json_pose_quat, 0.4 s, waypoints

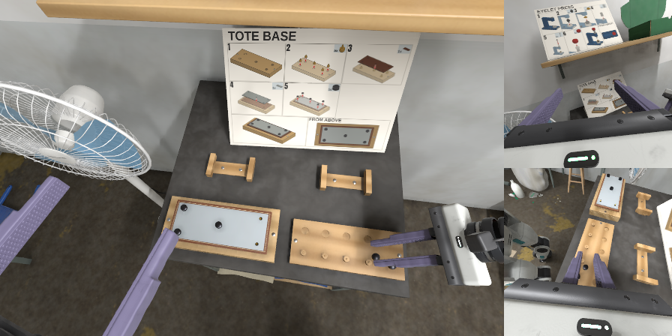R 375 -223 74, 21 63 -75, 95 -32 0, 28. L 488 148 424, 75 -66 -7, -66 -75 -7, 128. Base. Camera 364 10 691, 42 -6 -90, -31 -95 -8
{"right": {"position": [0.375, -0.223, 0.074], "rotation": [0.207, -0.758, -0.547, -0.290], "gripper": 0.028}, "left": {"position": [0.488, 0.148, 0.424], "rotation": [0.216, 0.675, -0.281, 0.647], "gripper": 0.128}, "base": [0.000, 0.000, 0.000]}

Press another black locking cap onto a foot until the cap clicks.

{"right": {"position": [0.372, -0.229, 0.036], "rotation": [0.209, -0.758, -0.548, -0.287]}, "left": {"position": [0.488, 0.149, 0.424], "rotation": [0.215, 0.675, -0.281, 0.647]}}
